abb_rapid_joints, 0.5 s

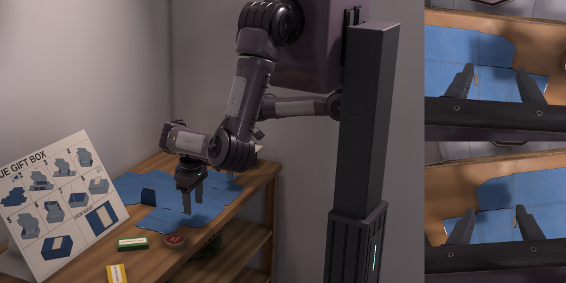R joints -8 3 -6 92 -44 -81 44, 372 -132 860, -1 8 -100, -12 99 8, 57. L joints -1 25 -25 95 -69 -63 103, 339 148 861, 1 -7 -100, -13 99 -7, 60. Torso joints 927. Base. Camera -599 1415 1642, 53 -77 -35, -82 -57 0
T_ROB_R: MoveAbsJ [-8.4,2.9,-6.4,92.2,-43.9,-80.8,43.6], vmax, fine, tool0;
T_ROB_R: g_MoveTo 57.0;
T_ROB_L: MoveAbsJ [-1.1,24.7,-25.0,94.6,-69.0,-63.1,102.9], vmax, fine, tool0;
T_ROB_L: g_MoveTo 59.6;
Set_torso [927.3];
Set_base [0.0,0.0,0.0];

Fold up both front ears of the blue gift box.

T_ROB_R: MoveAbsJ [-8.8,5.9,-9.1,90.5,-41.6,-77.4,44.2], vmax, fine, tool0;
T_ROB_R: g_MoveTo 60.0;
T_ROB_L: MoveAbsJ [-2.4,26.8,-27.7,94.0,-62.0,-61.2,98.7], vmax, fine, tool0;
Set_base [0.0,-0.1,0.0];
